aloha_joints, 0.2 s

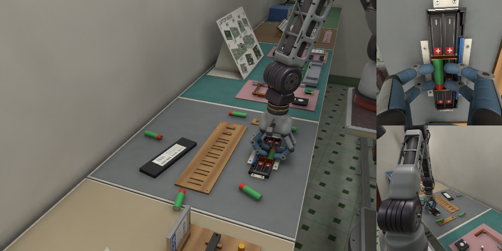R joints -50 37 122 2 20 49, 573 355 11, 0 1 -100, 100 -1 0, 17, tips 18 -17 129, 18 17 130, -18 17 130, -18 -17 130. Torso joints 408. Base. Camera 459 1222 583, 36 -80 -49, -91 -41 0
[-0.878, 0.647, 2.134, 0.028, 0.354, 0.863, 0.14, 0.018, -0.017, 0.129, 0.018, 0.017, 0.130, -0.018, 0.017, 0.130, -0.018, -0.017, 0.130, 0.408, 0.000, 0.000, 0.000]

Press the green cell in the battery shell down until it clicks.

[-0.878, 0.641, 2.135, 0.028, 0.361, 0.863, 0.14, 0.018, -0.016, 0.129, 0.018, 0.016, 0.130, -0.018, 0.017, 0.130, -0.018, -0.016, 0.130, 0.408, 0.000, 0.000, 0.000]
